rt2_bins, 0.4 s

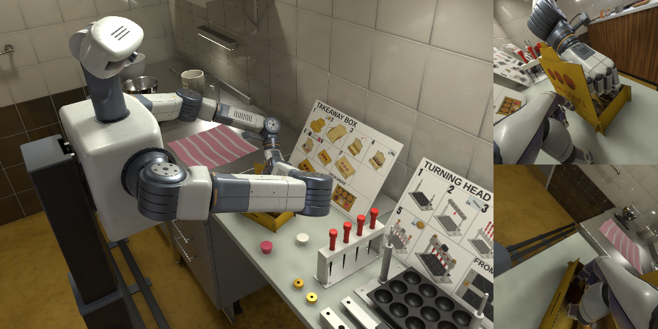R 440 58 28, 0 0 -100, -28 96 0, 22, tips 15 21 124, 15 71 125, 6 45 64, -10 42 57, -22 41 52. L 541 113 41, -33 -11 -94, 15 97 -16, 54, tips 15 0 124, 15 -95 126, 6 -43 74, -10 -40 66, -22 -39 59. Base. Camera -112 -909 953, 41 73 -55, 85 -52 -6

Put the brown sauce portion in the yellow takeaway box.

0 128 128 128 128 128 128 185 128 124 128 128 133 128 128 128 128 128 128 128 128 128 128 128 128 128 128 128 128 110 128 128 128 128 128 128 128 128 128 128 128 128 128 128 128 128 128 128
